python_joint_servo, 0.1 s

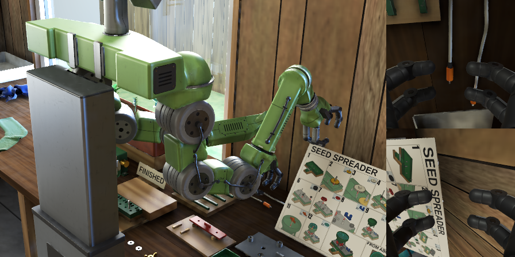R joints 11 5 56 91 123 144 116, 592 -297 1152, 63 -12 -77, 77 -3 64, 41, tips 19 -28 131, 18 29 131, -18 29 131, -18 -29 131. L joints -31 27 39 30 141 114 -12, 567 -92 873, 5 0 -100, 99 -9 5, 34, tips 18 25 130, 18 -25 130, -18 -26 130, -18 26 130. Torso joints 728. Base. Camera -746 -1068 1798, 65 65 -40, 72 -70 2
right.servo_j([0.193, 0.085, 0.974, 1.581, 2.146, 2.521, 2.028])
right.gripper.move(0.041)
right.move_thumb(0.019, -0.028, 0.131)
right.move_index(0.018, 0.029, 0.131)
right.move_middle(-0.018, 0.029, 0.131)
right.move_ring(-0.018, -0.029, 0.131)
left.servo_j([-0.547, 0.473, 0.682, 0.523, 2.459, 1.996, -0.209])
left.gripper.move(0.034)
left.move_thumb(0.018, 0.025, 0.130)
left.move_index(0.018, -0.025, 0.130)
left.move_middle(-0.018, -0.026, 0.130)
left.move_ring(-0.018, 0.026, 0.130)
torso.move(0.728)
base.move(0.000, 0.000, 0.000)

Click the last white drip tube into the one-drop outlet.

right.move_thumb(0.019, -0.029, 0.130)
left.servo_j([-0.547, 0.478, 0.609, 0.537, 2.500, 1.909, -0.151])
left.gripper.move(0.028)
left.move_thumb(0.018, 0.023, 0.130)
left.move_index(0.018, -0.021, 0.130)
left.move_middle(-0.018, -0.022, 0.130)
left.move_ring(-0.018, 0.021, 0.130)
